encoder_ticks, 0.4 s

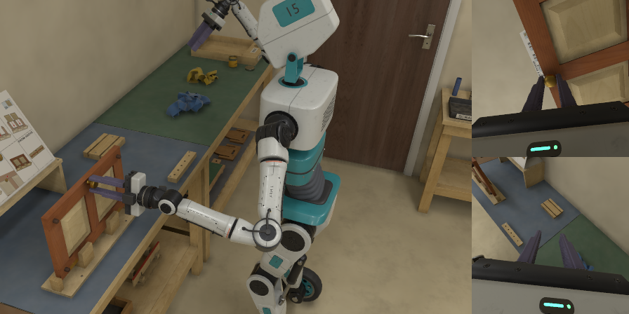R joints 85 41 -30 77 -99 103 -15, 596 -260 440, 47 48 -74, 72 -70 1, 44. L joints -29 49 36 112 -125 12 -99, 521 547 282, 100 9 0, -1 20 -98, 29. Torso joints 381. Base. Camera -330 1467 1194, 32 -77 -56, -92 -40 2
3010,2511,1708,2923,924,3216,1874,44,1722,2609,2459,3318,620,2187,920,29,381,0,0,2048

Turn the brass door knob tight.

3011,2511,1707,2923,924,3216,1874,44,1678,2648,2462,3319,495,2155,783,0,381,0,0,2048
